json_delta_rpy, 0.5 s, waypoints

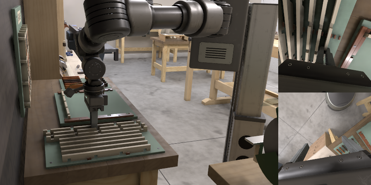R 400 -382 264, 0 0 -100, 0 100 0, 110. L 432 355 18, 0 0 -100, 52 -86 0, 8. Camera 101 1230 437, 19 -93 -30, -98 -21 4

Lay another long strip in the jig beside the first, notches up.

{"right": {"position": {"x": -0.4, "y": -0.3, "z": 0.0}, "rotation": {"roll": 0.0, "pitch": 0.0, "yaw": -0.1}}, "left": {"position": {"x": 0.0, "y": -0.9, "z": 18.1}, "rotation": {"roll": 0.0, "pitch": 0.0, "yaw": -0.4}, "grip": 0.00}}
